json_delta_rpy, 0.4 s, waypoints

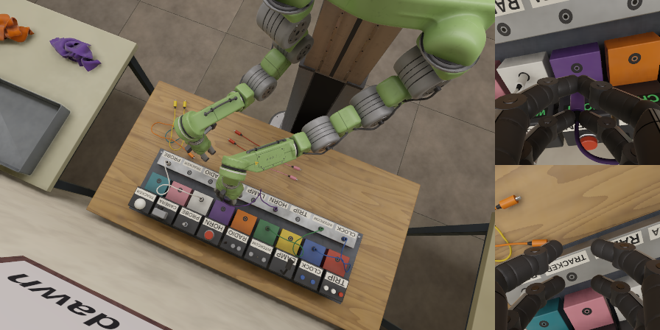R 419 -356 164, 0 0 -100, 34 94 0, 23, tips 18 -20 147, 18 20 147, -18 20 146, -18 -20 147. L 547 -190 178, 24 -5 -97, 22 98 0, 0, tips 18 4 145, 18 -5 145, -18 -9 147, -18 9 147. Base. Camera 654 -60 1237, -23 -10 -97, -40 92 0

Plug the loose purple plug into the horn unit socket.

{"right": {"position": {"x": -0.1, "y": 0.4, "z": 0.1}, "thumb": {"thumb_x": 0.0, "thumb_y": -0.1, "thumb_z": 0.0}, "index": {"index_x": 0.0, "index_y": 0.1, "index_z": 0.0}, "middle": {"middle_x": 0.0, "middle_y": -0.2, "middle_z": -0.1}, "ring": {"ring_x": 0.0, "ring_y": -0.3, "ring_z": 0.1}}, "left": {"position": {"x": 18.1, "y": -5.4, "z": -57.7}, "rotation": {"roll": -2.9, "pitch": -12.0, "yaw": -6.9}, "thumb": {"thumb_x": 0.0, "thumb_y": -24.2, "thumb_z": -15.6}, "index": {"index_x": 0.0, "index_y": 34.5, "index_z": -24.7}, "middle": {"middle_x": 0.0, "middle_y": 39.7, "middle_z": -27.4}, "ring": {"ring_x": 0.0, "ring_y": -39.8, "ring_z": -27.4}}, "base": {"forward": 0.0, "left": -0.1, "turn_left": 0.0}}
